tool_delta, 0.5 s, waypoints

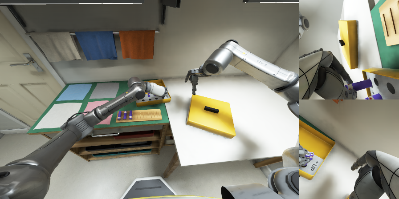R 246 386 492, 0 100 0, -6 0 100, 74, tips 9 -10 133, 17 112 134, 7 47 80, -11 44 71. L 98 460 529, 44 53 73, -86 0 52, 4, tips 16 -36 134, 17 -65 135, 7 -48 68, -11 -46 60. Base. Head -4 45. Camera 563, 0 71 70, 100 0 0

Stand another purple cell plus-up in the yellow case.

R500500500500500500499t500500500i500500500m500500500r500500500 L508500505500500500496t501495499i501507498m500500502r500501502 B500500500
